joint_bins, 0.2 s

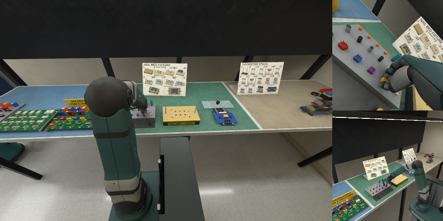R joints 89 15 120 7 0, 87 -513 56, 0 0 -100, 2 -100 0, 13, tips 15 33 125, 21 60 126, 4 61 125. Torso joints 609. Base. Head -92 43. Camera -62 90 648, -2 -73 -68, -100 3 0

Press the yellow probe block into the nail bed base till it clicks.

128 128 128 128 128 0 127 126 128 128 127 128 128 125 128 128 128 128 128 128 128
